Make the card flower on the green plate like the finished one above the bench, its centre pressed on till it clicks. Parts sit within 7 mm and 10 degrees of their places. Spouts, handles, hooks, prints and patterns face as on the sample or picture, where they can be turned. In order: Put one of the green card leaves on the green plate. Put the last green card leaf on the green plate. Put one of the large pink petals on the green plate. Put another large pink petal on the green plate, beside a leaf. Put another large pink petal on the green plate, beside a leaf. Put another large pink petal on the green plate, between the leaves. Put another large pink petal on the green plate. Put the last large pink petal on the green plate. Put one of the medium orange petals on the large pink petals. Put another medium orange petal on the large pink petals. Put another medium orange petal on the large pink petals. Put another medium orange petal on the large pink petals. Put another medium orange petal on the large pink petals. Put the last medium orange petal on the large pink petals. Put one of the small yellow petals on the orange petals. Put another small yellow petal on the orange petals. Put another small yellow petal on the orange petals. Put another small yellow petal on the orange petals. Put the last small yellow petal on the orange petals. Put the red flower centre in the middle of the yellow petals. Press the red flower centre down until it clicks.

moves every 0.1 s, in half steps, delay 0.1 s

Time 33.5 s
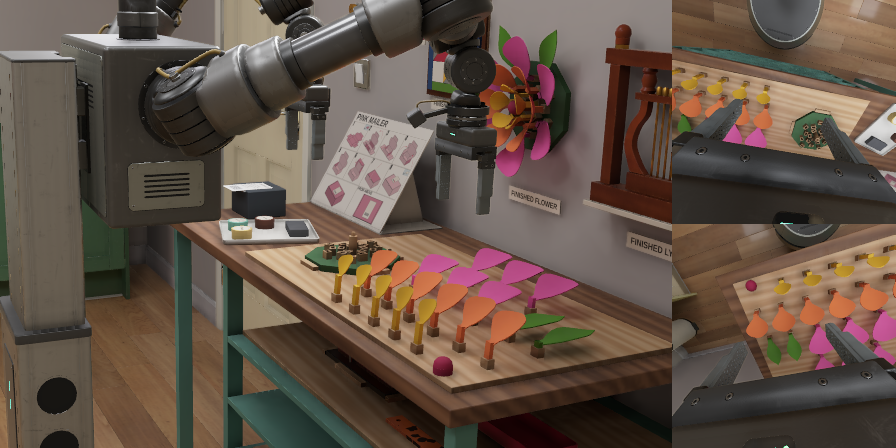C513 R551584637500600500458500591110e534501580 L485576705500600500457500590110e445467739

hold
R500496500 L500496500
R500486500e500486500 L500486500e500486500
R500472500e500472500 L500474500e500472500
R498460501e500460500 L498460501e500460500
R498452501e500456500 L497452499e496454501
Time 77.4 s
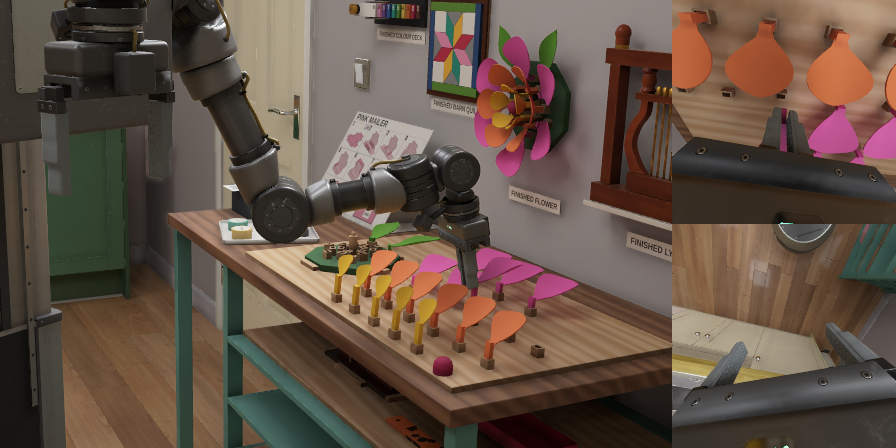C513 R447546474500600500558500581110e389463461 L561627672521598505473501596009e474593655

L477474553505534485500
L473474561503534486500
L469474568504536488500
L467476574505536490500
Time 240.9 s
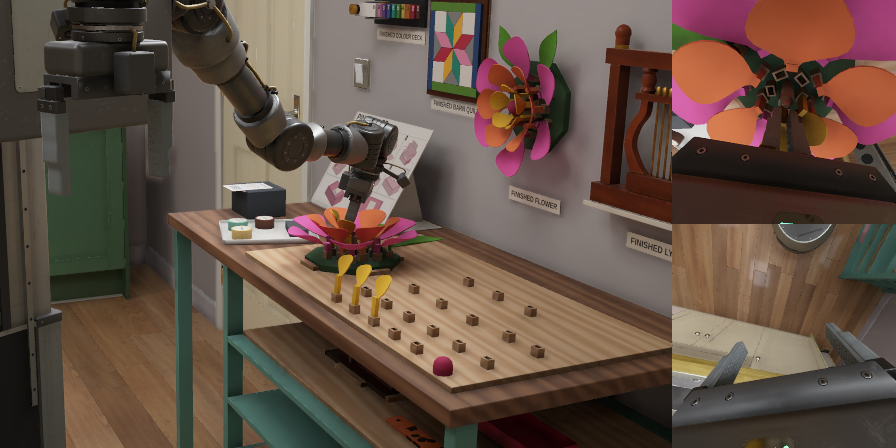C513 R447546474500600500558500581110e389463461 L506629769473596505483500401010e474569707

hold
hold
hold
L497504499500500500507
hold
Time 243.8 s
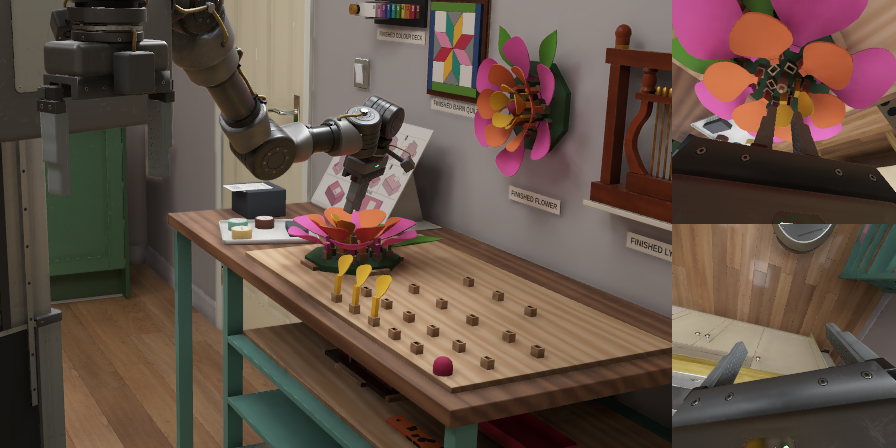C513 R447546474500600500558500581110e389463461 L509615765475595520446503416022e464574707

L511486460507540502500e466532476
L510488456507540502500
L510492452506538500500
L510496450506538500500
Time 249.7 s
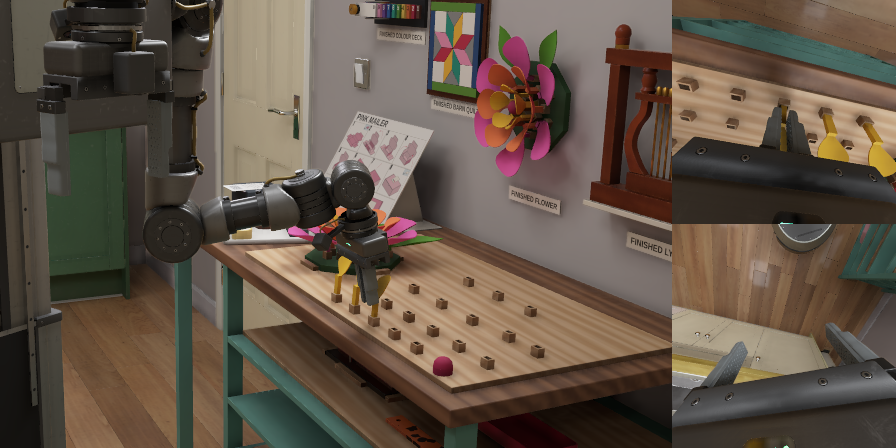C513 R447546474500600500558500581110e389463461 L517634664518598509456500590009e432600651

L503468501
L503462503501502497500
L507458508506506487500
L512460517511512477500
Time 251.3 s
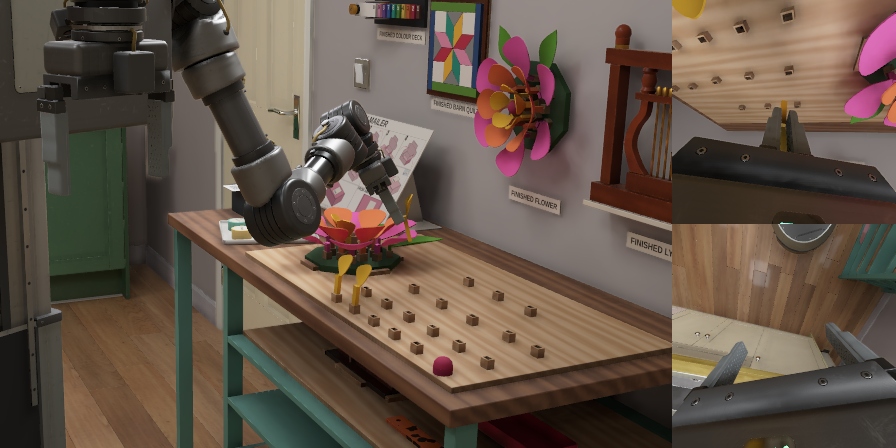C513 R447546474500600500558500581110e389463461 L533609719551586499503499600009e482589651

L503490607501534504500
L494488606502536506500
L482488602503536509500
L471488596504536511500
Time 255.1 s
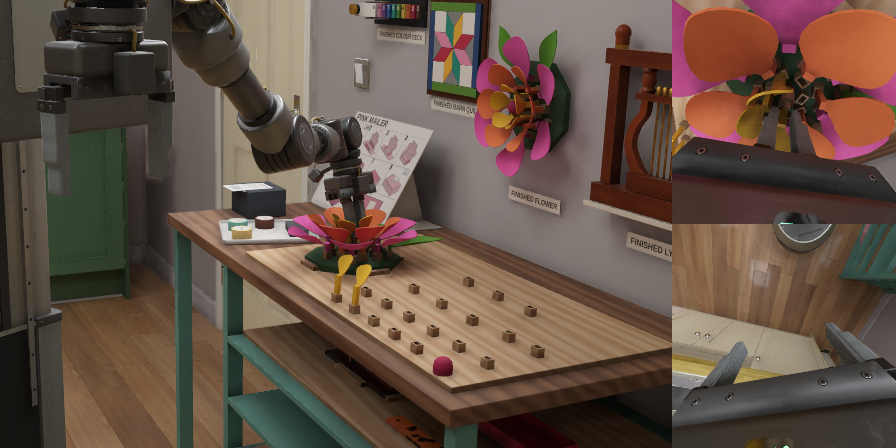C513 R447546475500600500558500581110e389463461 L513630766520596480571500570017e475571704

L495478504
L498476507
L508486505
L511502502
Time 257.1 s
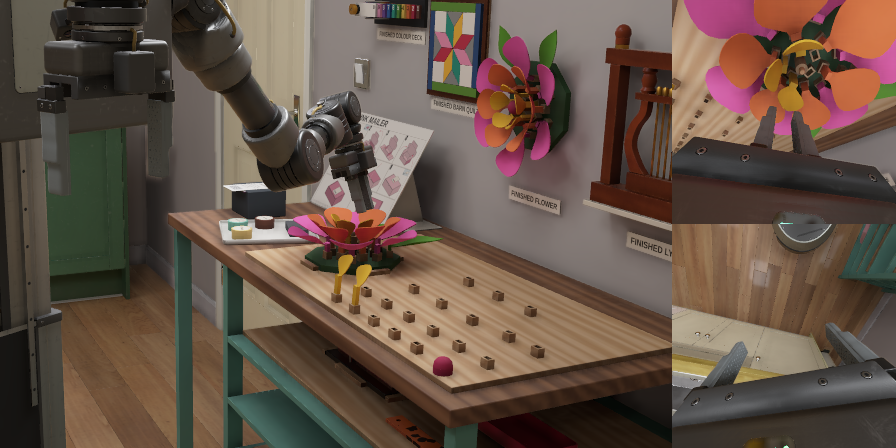C513 R447546474500600500558500581110e389463461 L518614755529595492546493588022e479580688

L516490398503460497500
L511496394501462496500
L504502392498462494500
L497508393495464493500
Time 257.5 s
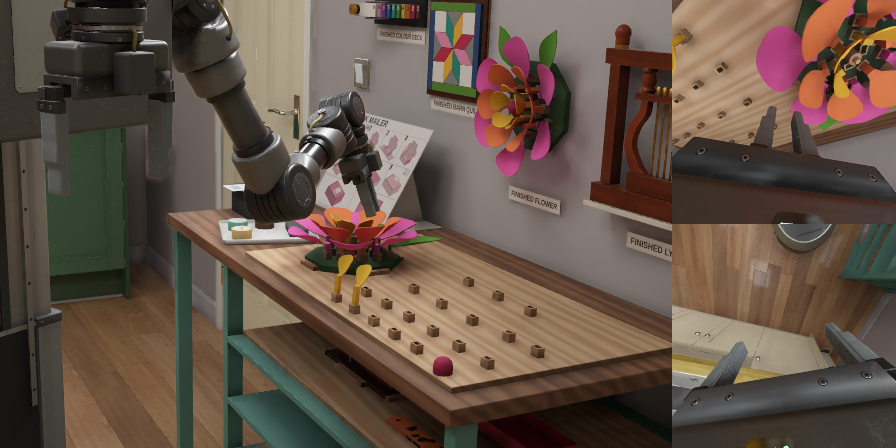C513 R447546474500600500558500581110e389463461 L520612734533594503520490598022e474591667

L493510392494464494500
L487512392494466494500e432532418
L480516392494468494500e422528420
L473520395494472496500e418520421
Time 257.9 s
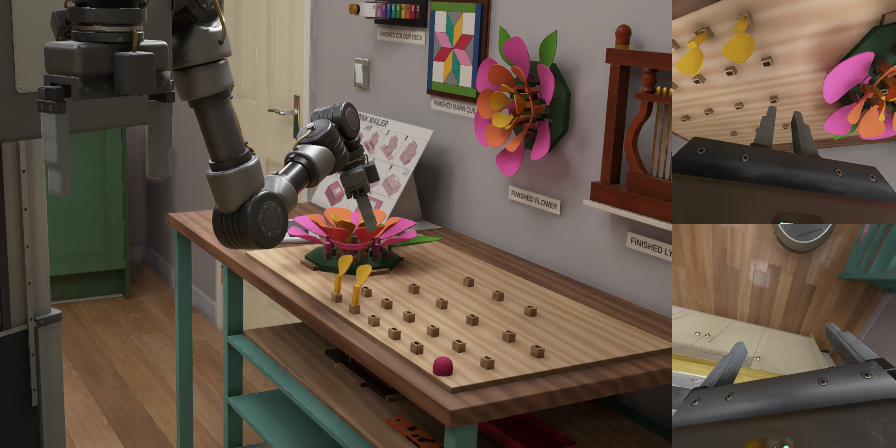C513 R447546474500600500558500581110e389463461 L518614712536593508495494600022e460597650

L469522396494472496500
L466526400495472498500
L465532404494472500500
L469540415492472503500
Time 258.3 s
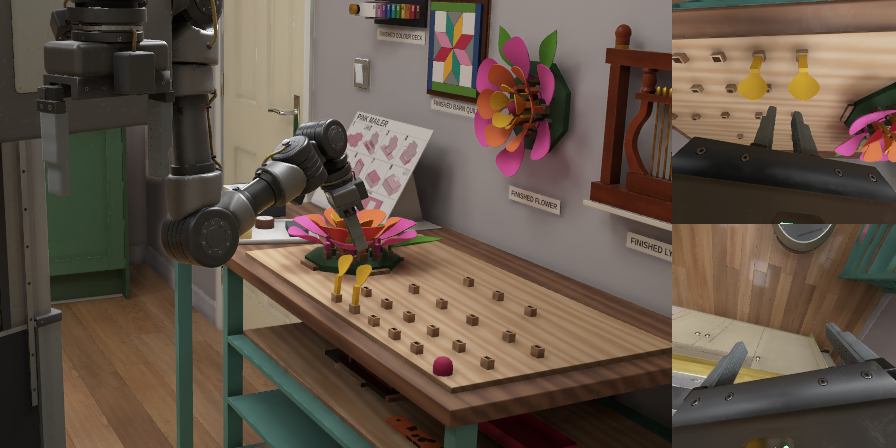C513 R447546474500600500558500581110e389463461 L511620691535593512475497597022e439600637

L476546434493474505500e401498525
L485548459493476509500e430498549
L493546479493480511500e466498546
L502534493495488508500e496500523
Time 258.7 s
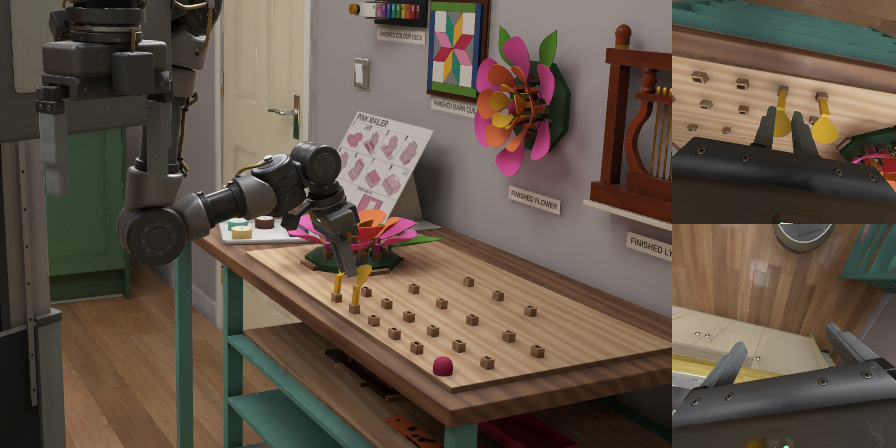C513 R447546474500600500558500581110e389463461 L507629681528595513458499591022e424599644

L503522497498494505500e503502509
L502510499e505502502
Le503500501
hold
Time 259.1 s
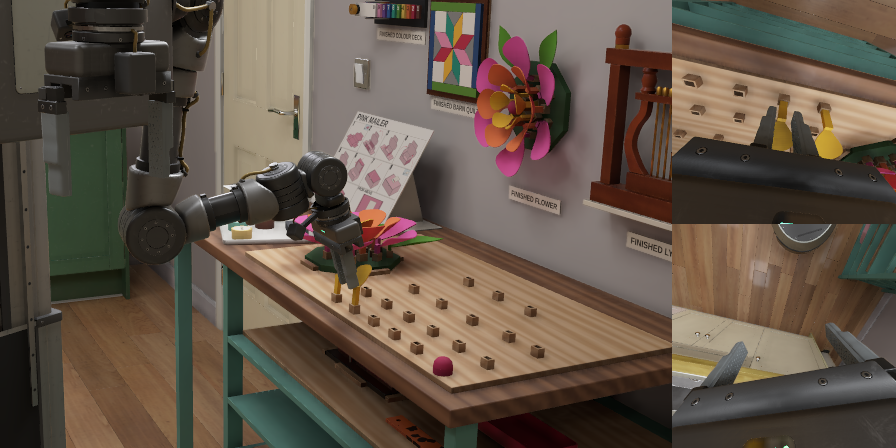C513 R447546474500600500558500581110e389463461 L507632680525596513456499590022e424599646

hold
hold
hold
hold
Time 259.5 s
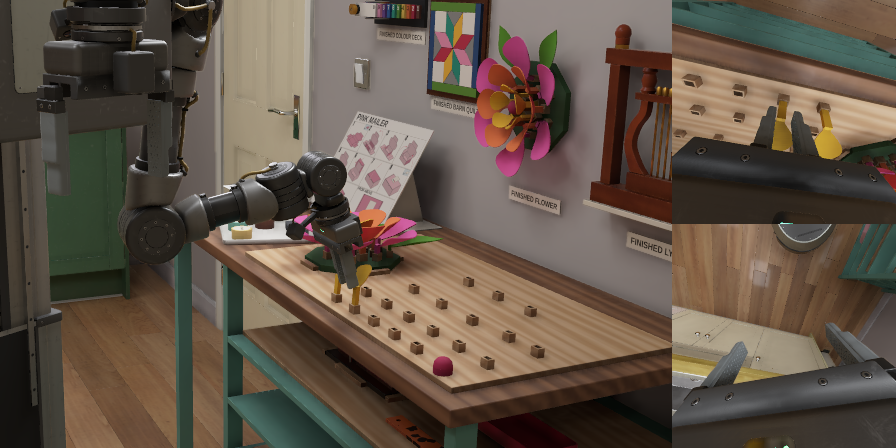C513 R447546475500600500558500581110e389463461 L507632680525596513456499590022e424599646

L500500500
hold
L503504501498500501500
L504510501
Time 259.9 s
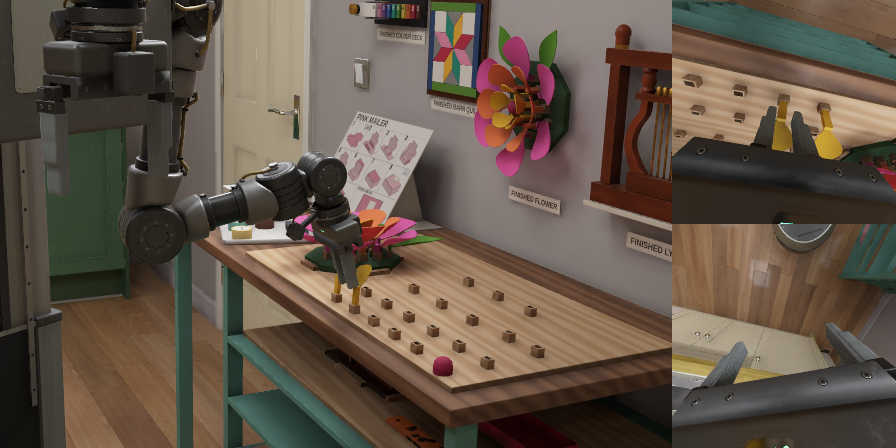C513 R447546474500600500558500581110e389463461 L508632680525596513456500590022e424599645

L506514500
L504514501
L503510501500500500496
L501506502
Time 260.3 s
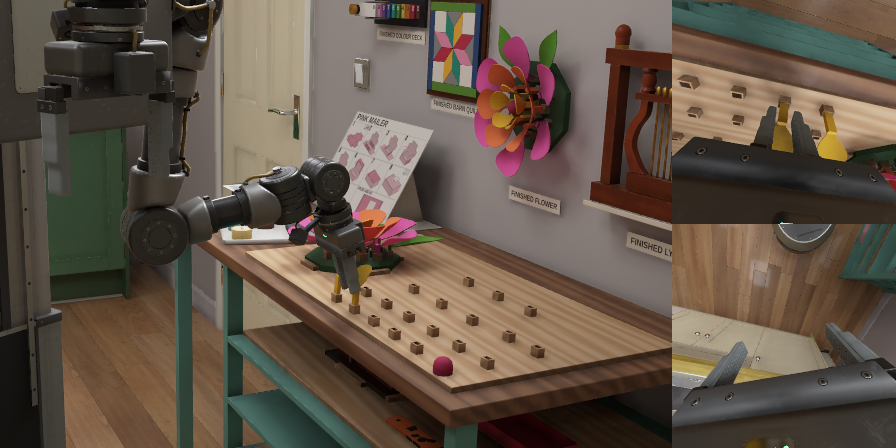C513 R447546474500600500558500581110e389463461 L509635680525596512456500590022e425599645

hold
L502500499500500500496
L502500499
L500500500500500500496
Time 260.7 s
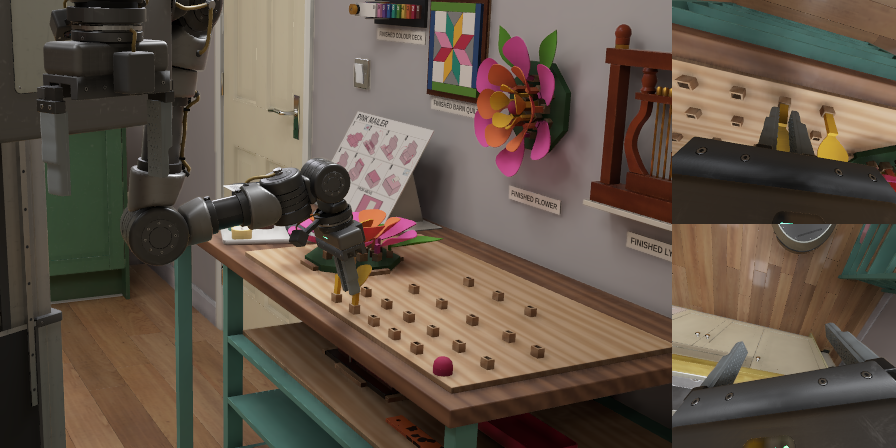C513 R447546474500600500558500581110e389463461 L509635681525596512456500590015e425599645

hold
L500500500500500500497
hold
L500500500500500500497
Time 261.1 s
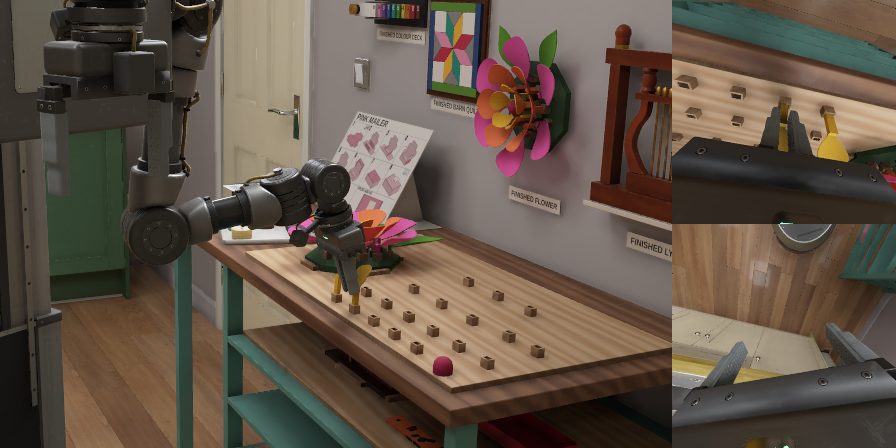C513 R447546474500600500558500581110e389463461 L509635681525596512456500590012e425599645

hold
hold
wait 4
L500490500
L501480502
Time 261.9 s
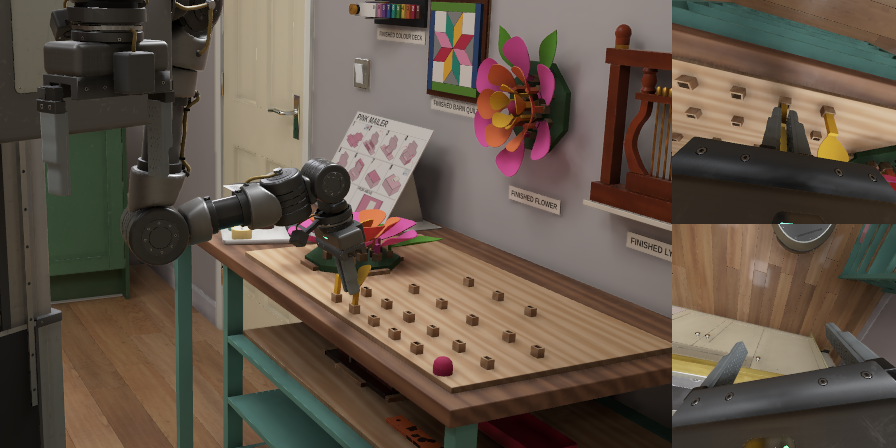C513 R447546474500600500558500581110e389463461 L509635681525596512456500590010e425599645

L503468501
L503460503499498498500
L506450511504490492500
L509442520507480489500
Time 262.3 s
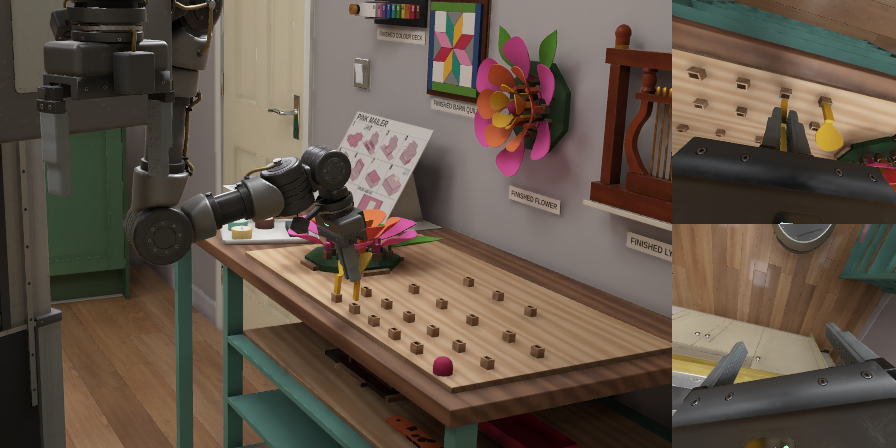C513 R447546474500600500558500581110e389463461 L510627681527595514453500588009e427600647

L514438540510472486500
L518440557512468485500
L519448576512466487500
L519454587511466490500
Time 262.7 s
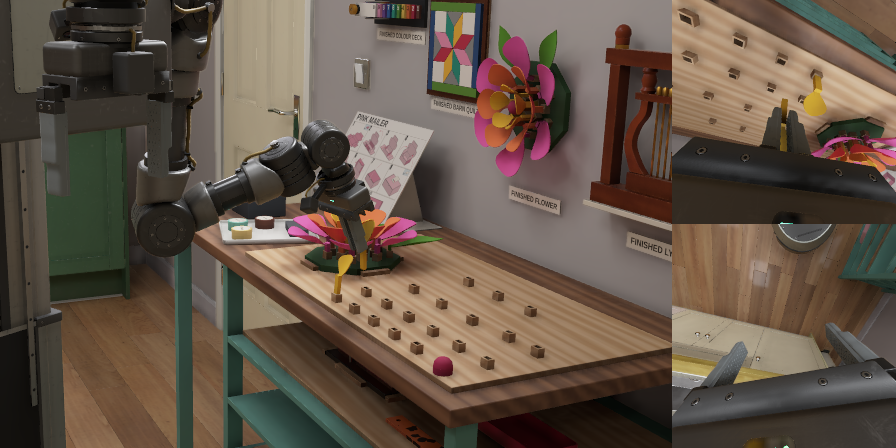C513 R447546474500600500558500581110e389463461 L513615692531591528435499576009e427598663

L514460599510464492500
L509466603508462493500
L505470609507462495500
L501474608508462497500
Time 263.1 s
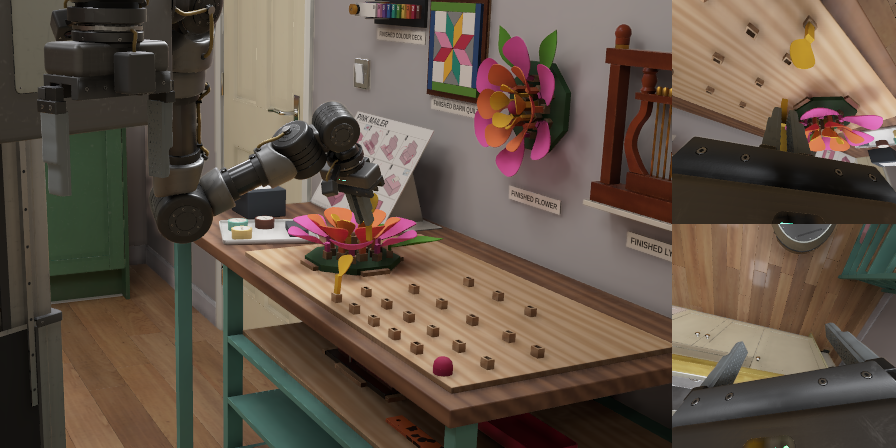C513 R447546474500600500558500581110e389463461 L515607713526588541417499556009e433595677

L497480610506462500500
L495486610504462501500
L491490612500464500500
L490494608500466500500
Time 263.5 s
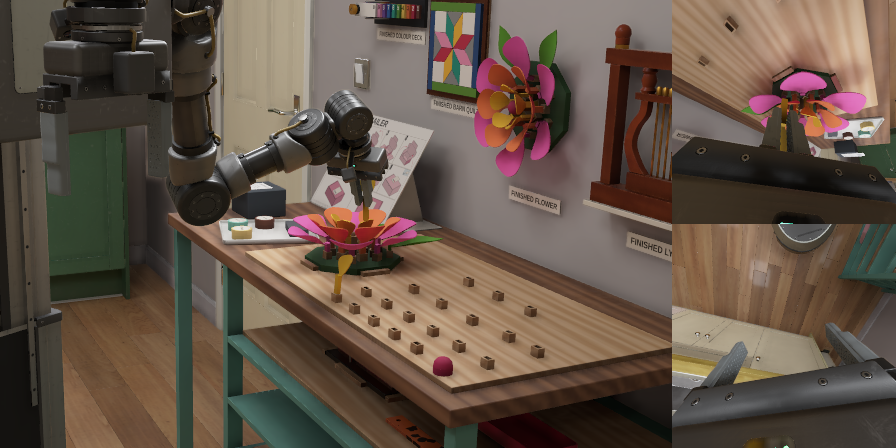C513 R447546475500600500558500581110e389463461 L514604736514587548405497532009e439590690

L489500606498466501500
L487508607494468500500
L489520604489470500500
L488532598487472498500
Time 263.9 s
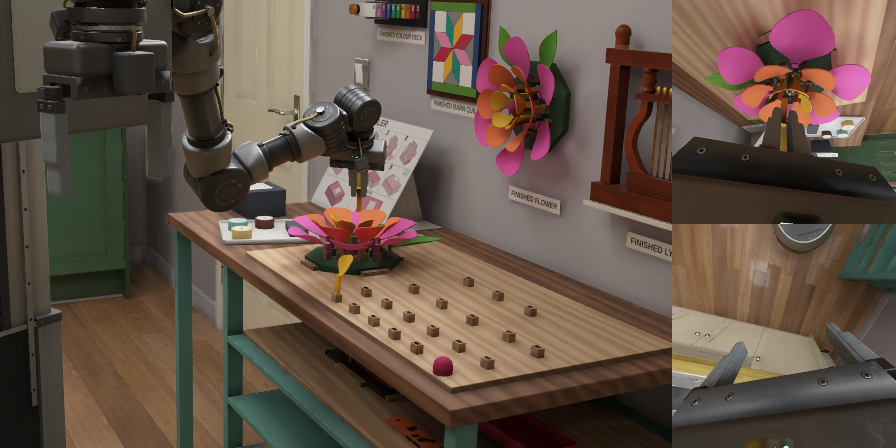C513 R447546474500600500558500581110e389463461 L512606758503589546400498509009e448585697

L491544580487472498500
L492552560489474498500
L494552536490480497500
L496548518493484498500
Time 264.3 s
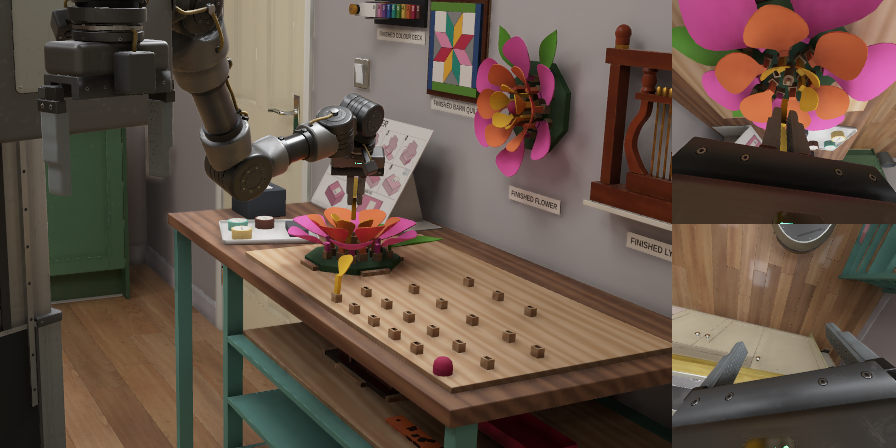C513 R447546475500600500558500581110e389463461 L510616772496593538400500491009e456582700

L498536505496488499500
L500524500
L499512498500498500500
hold
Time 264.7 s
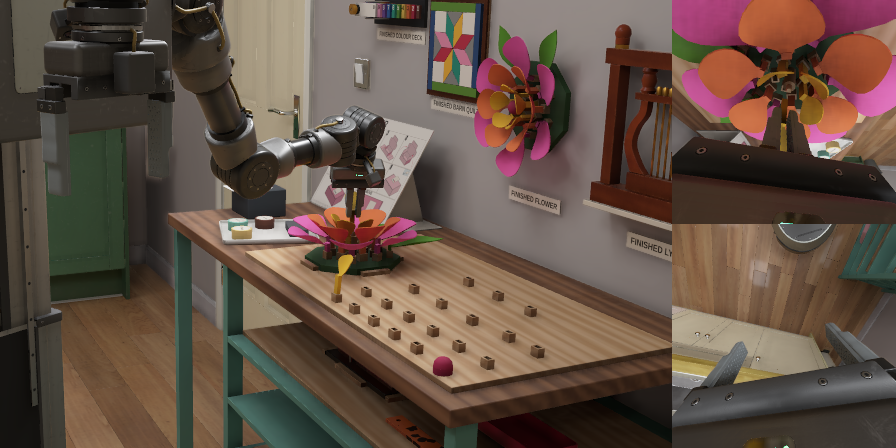C513 R447546474500600500558500581110e389463461 L510621773494593535401500486009e457581700

L500500500
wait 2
L498518501
L496536499
L496538499
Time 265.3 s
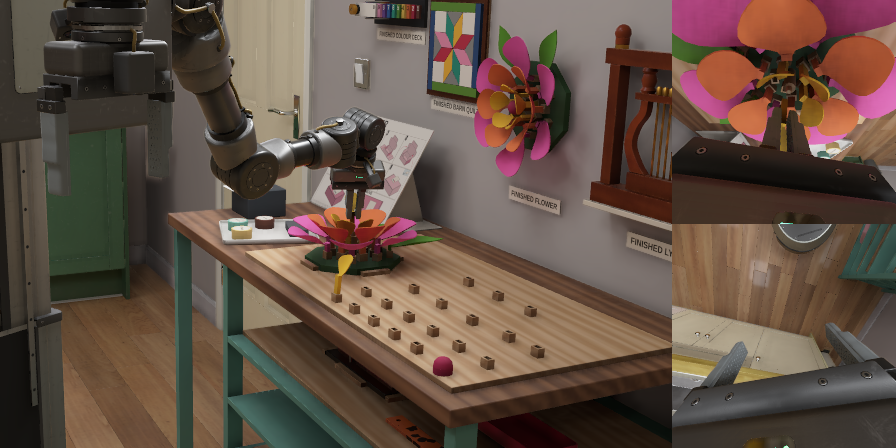C513 R447546474500600500558500581110e389463461 L510624773494593536401500485009e457582700

L500524500
L500518500
L500516500
hold
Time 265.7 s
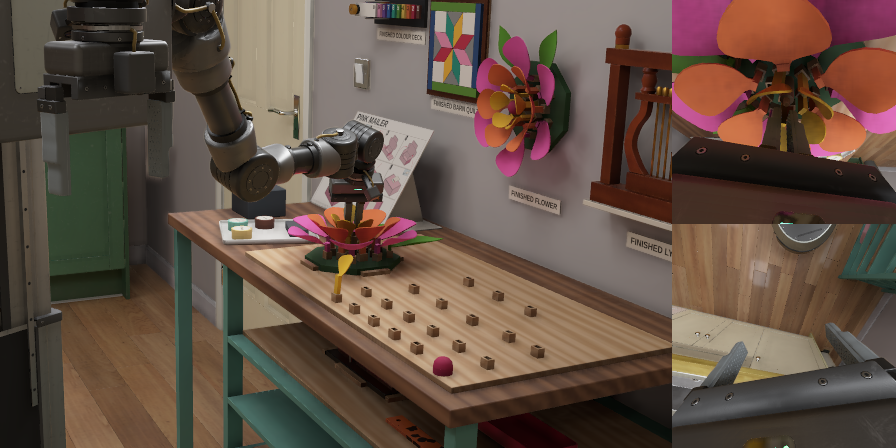C513 R447546474500600500558500581110e389463461 L510629773494593536401500485010e458582699

hold
L500502500498500501500
hold
L500502500
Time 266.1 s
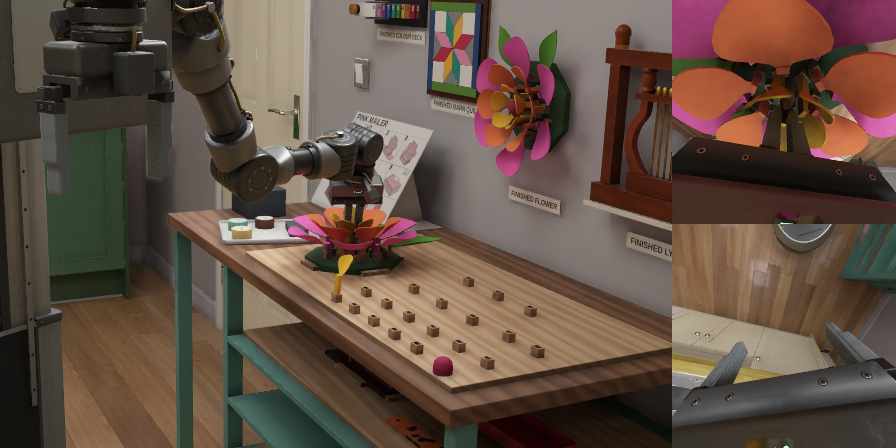C513 R447546474500600500558500581110e389463461 L510629773494593535401500486009e458582699

hold
hold
L500502500500500500508
hold
hold
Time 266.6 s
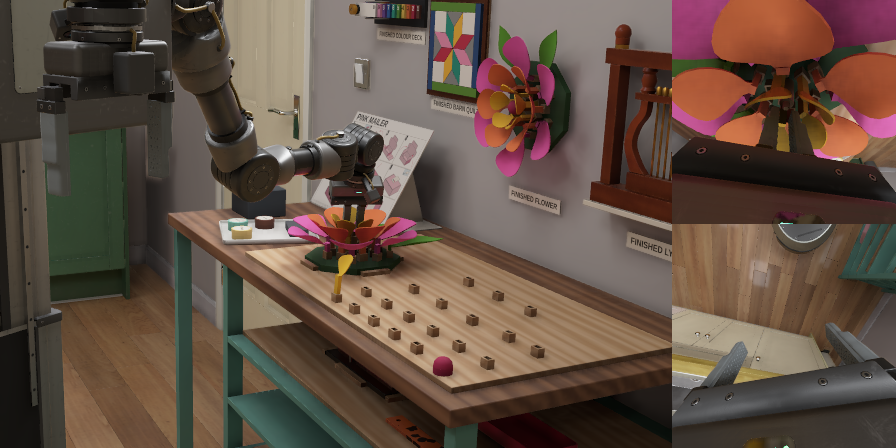C513 R447546474500600500558500581110e389463461 L510630773494593535401499486017e458582699

hold
L499492498
L500480494
L504478494
L509486501
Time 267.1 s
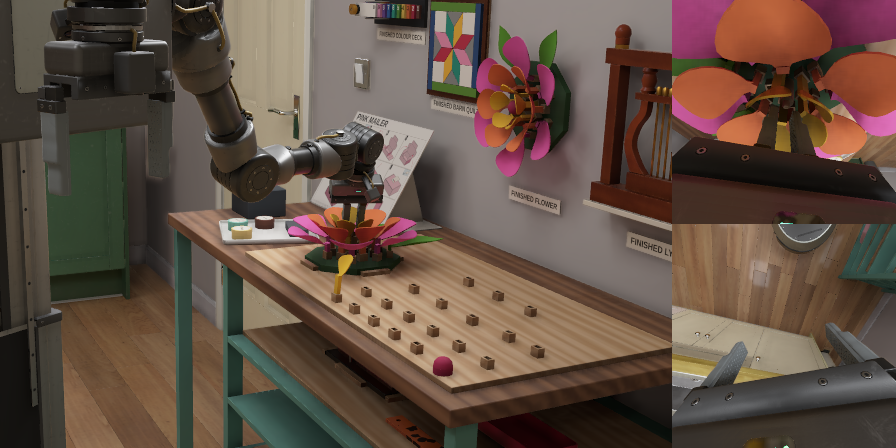C513 R447546474500600500558500581110e389463461 L510628772494593535401500486017e458582699

L509500507
L506514506
L503520501
L499520498
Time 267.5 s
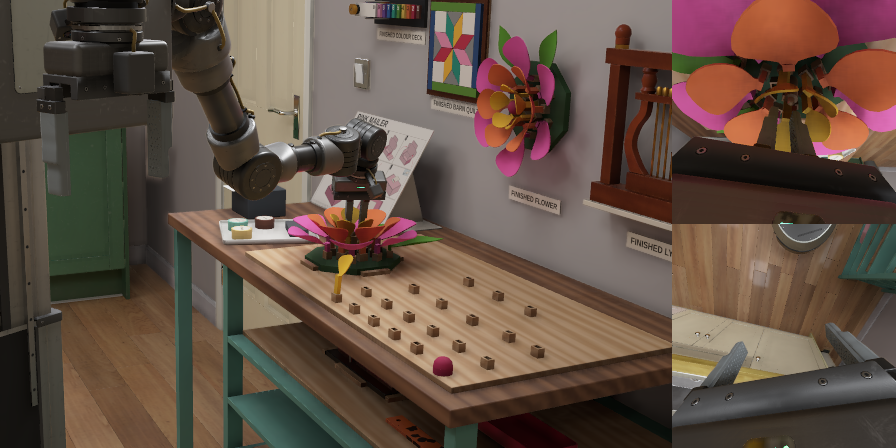C513 R447546474500600500558500581110e389463461 L511628773494593535401500486017e459582699

L497516499
hold
hold
hold
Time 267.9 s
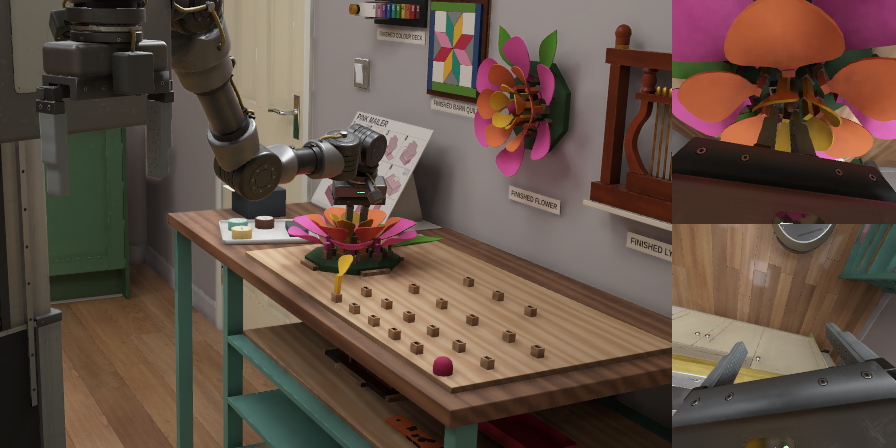C513 R447546474500600500558500581110e389463461 L511630773494593535401500486017e459582699

L499494498
L499480496500502500500
L500464494502508499500
L500452487504516499505
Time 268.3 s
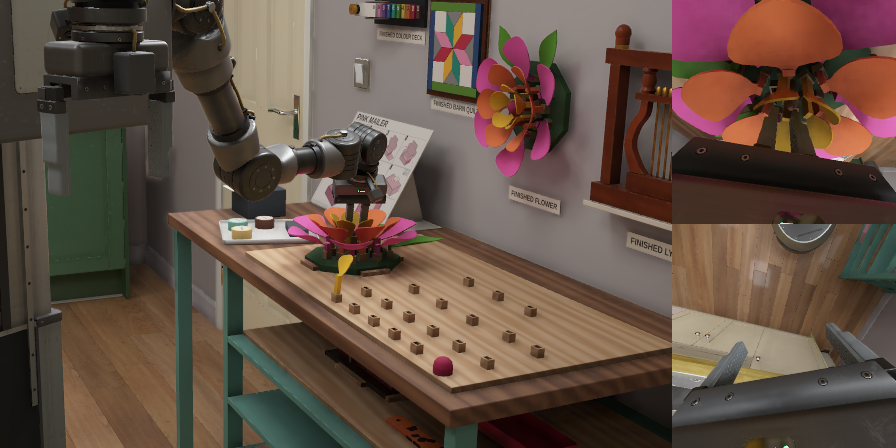C513 R447546475500600500558500581110e389463461 L511627772495593536401500487017e458582699

L499444468504526501500
L497440446503534501500
L496448423503536503500
L492460407505536502500
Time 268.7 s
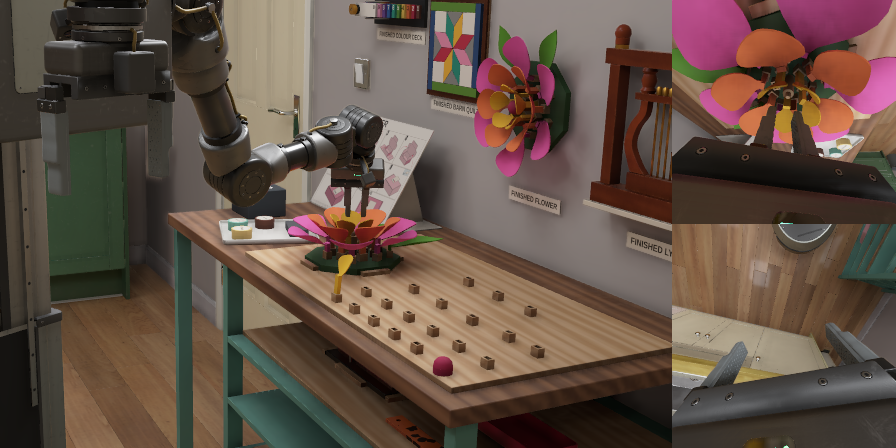C513 R447546475500600500558500581110e389463461 L511616764502592538400500506022e452587694

L487474398505538502500
L483486394505538502500
L478498393504538501500e451536422
L477508394504538501500e450532414
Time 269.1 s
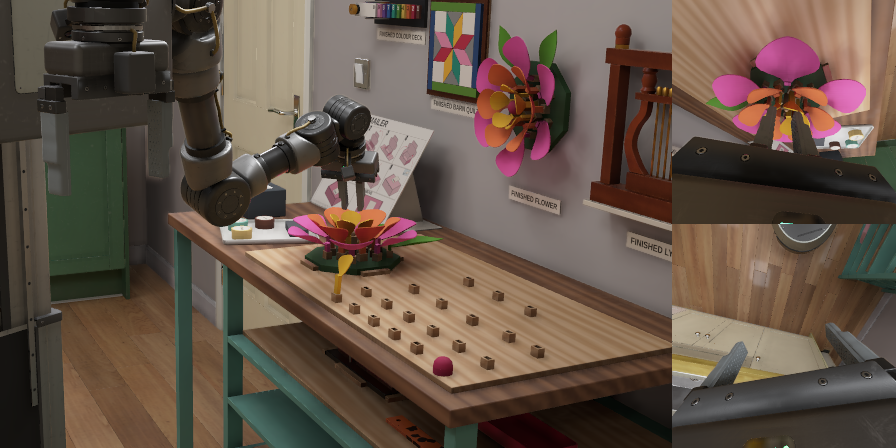C513 R447546474500600500558500581110e389463461 L509611743511591541405497532022e441594681

L477518396503538501500e452528407
L478524397500538500500
L477528402496538501500
L479530406494540502500
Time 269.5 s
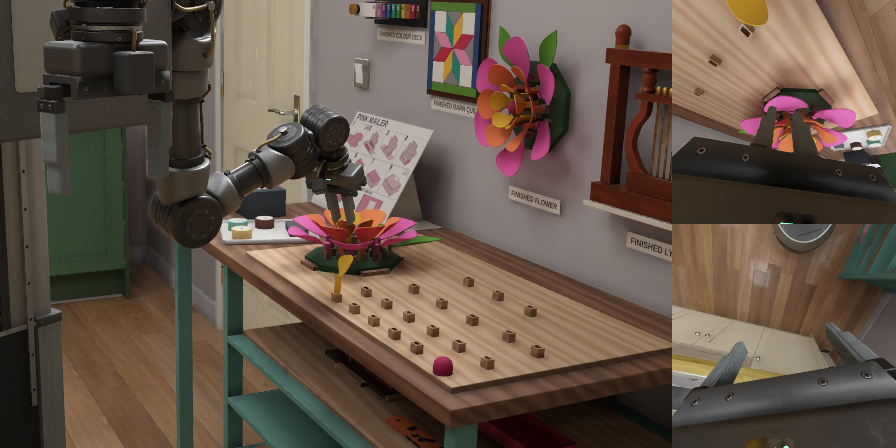C513 R447546474500600500558500581110e389463461 L504614722522590537418497557022e432599660

L481534413493538505500
L483540417491538505500
L486544431490538508500
L488546443488536509500e518496432
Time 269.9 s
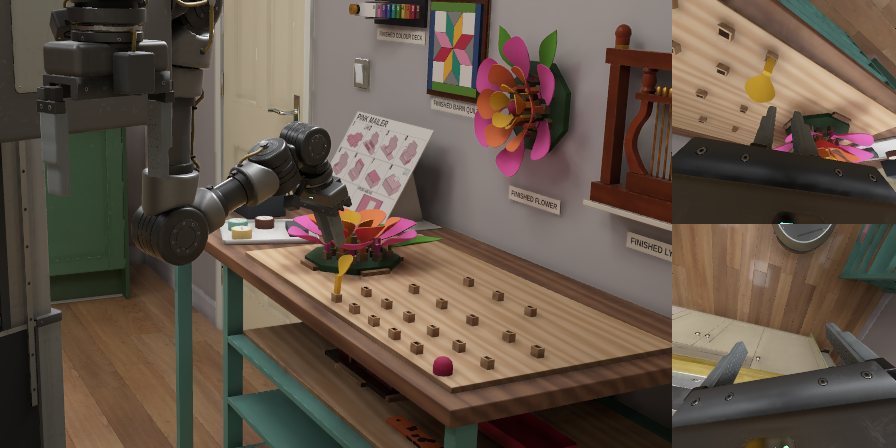C513 R447546474500600500558500581110e389463461 L500622704528593525436498577022e433600638

L495544462491530510500e508498469
L499538479493524509500
L502528493496516508500
L502520499498508505500
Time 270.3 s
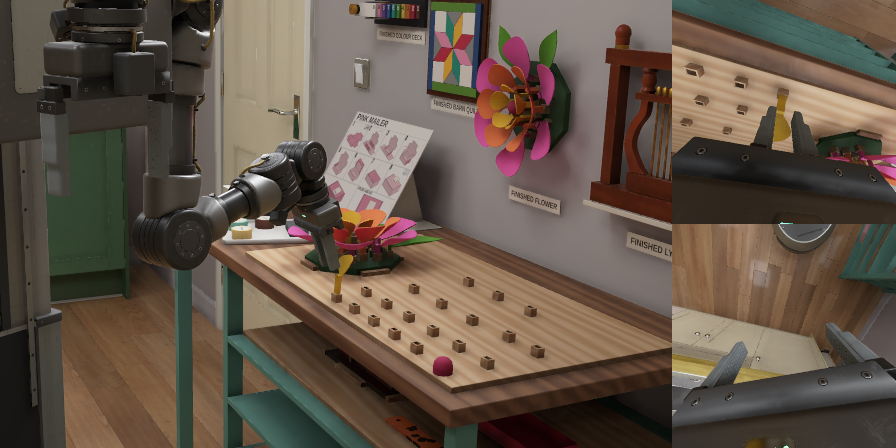C513 R447546474500600500558500581110e389463461 L499630697527595514453500588022e435599633

hold
L500502500
L500498500500500500500
L500500500
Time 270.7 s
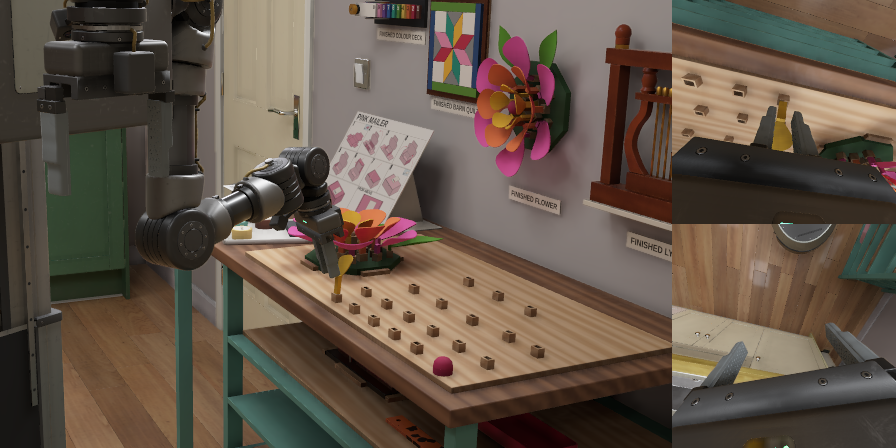C513 R447546474500600500558500581110e389463461 L499632697525596513455500590022e436599634

hold
hold
L504506501
L507512502
L505514502
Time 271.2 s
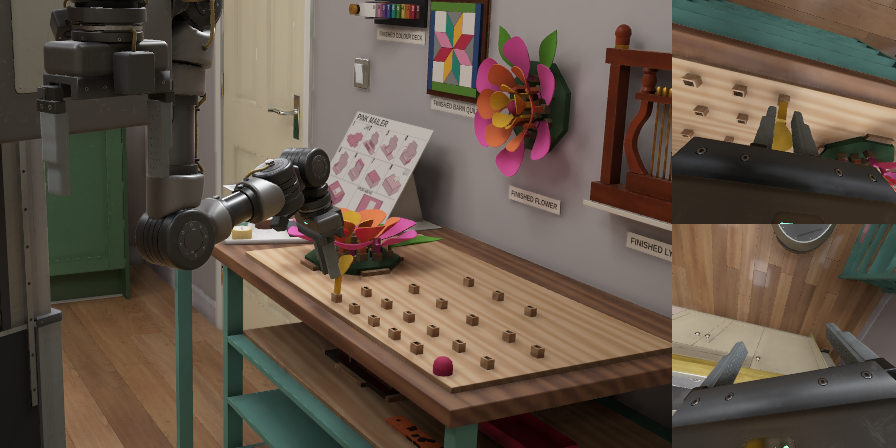C513 R447546474500600500558500581110e389463461 L500633697525596513455500589022e436599634

L503510501500502500496
L503508501
L503506501500500500500
L501502502500500500496
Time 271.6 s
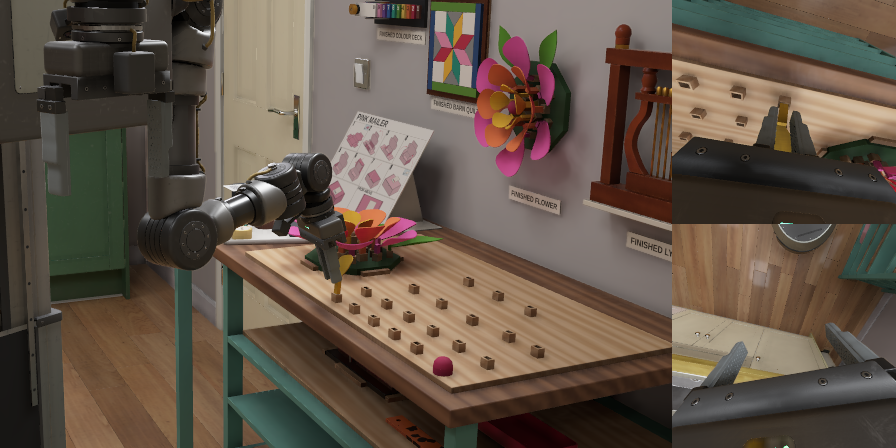C513 R447546474500600500558500581110e389463461 L500635697525596512456500590018e436599634

hold
L500500500500500500496
L500500500
L500500500500500500497
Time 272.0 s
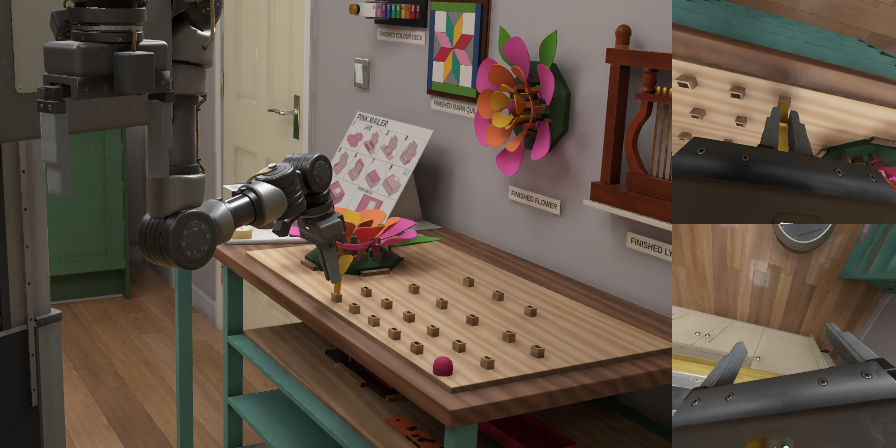C513 R447546474500600500558500581110e389463461 L500635697525596512456500590012e436599634

hold
L500500500500500500497
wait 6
L500490500
L500480500
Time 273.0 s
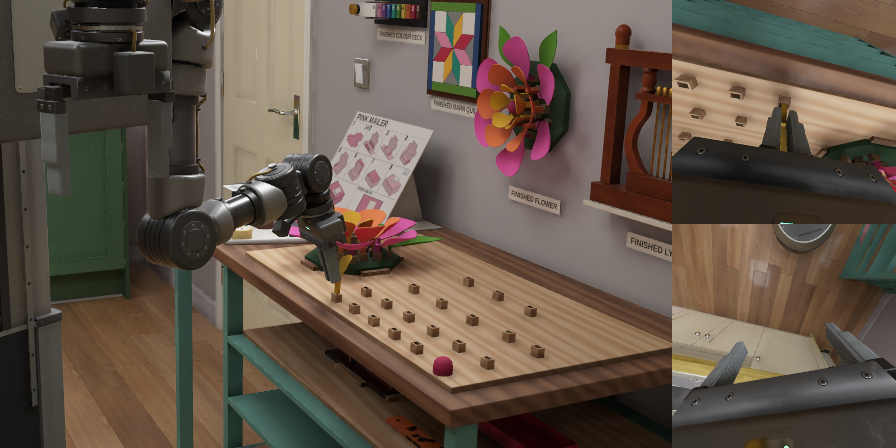C513 R447546474500600500558500581110e389463461 L500635697525596512456500590009e436599634

L503468501
L505460502501500497500
L510452516505500492500
L518446532509500484500
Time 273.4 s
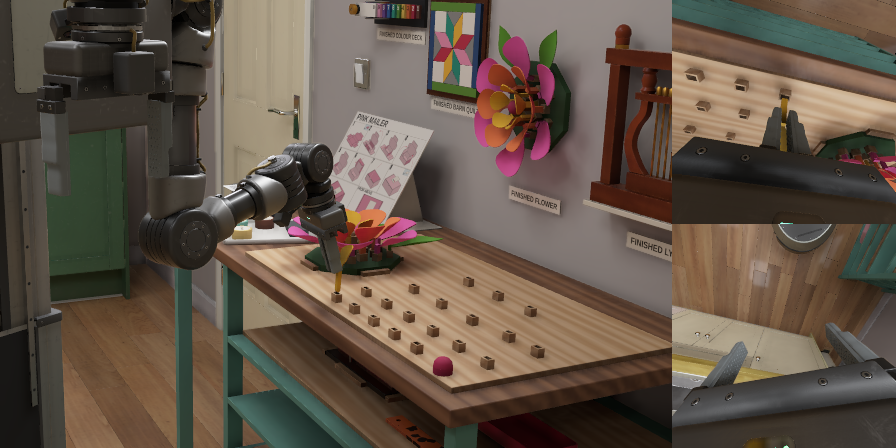C513 R447546474500600500558500581110e389463461 L501628698526596513456500590009e438600636

L529446556512502481500
L535446579514502480500
L532452595512500485500
L527456603509498490500
